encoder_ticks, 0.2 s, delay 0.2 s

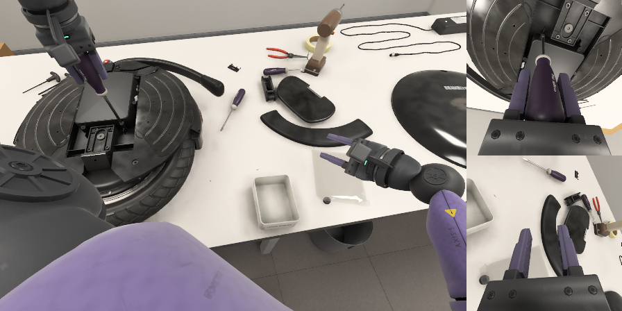R joints 42 18 -44 70 -88 50 -115, 435 40 172, 23 87 -43, 71 15 68, 30. L joints 37 105 -44 87 -77 82 -138, 237 474 284, 0 0 -100, -82 57 0, 32. Torso joints 421. Camera 91 43 570, 45 32 -84, 58 -82 0
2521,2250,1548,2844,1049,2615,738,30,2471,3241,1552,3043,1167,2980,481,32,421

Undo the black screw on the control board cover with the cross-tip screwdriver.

2522,2250,1548,2842,1050,2616,737,30,2480,3235,1531,3040,1165,2966,127,1,420
